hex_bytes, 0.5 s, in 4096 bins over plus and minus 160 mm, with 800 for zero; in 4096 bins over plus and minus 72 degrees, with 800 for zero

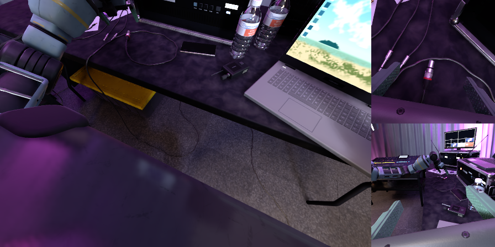R 370 83 190, -88 7 47, 45 -17 88, 110. L -265 272 641, -2 85 53, 99 -5 11, 110. Head 25 61. Camera 351, 0 88 48, 100 0 0

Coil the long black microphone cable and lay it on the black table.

8008007FF80080080000079B80D7E981E75C840000800800
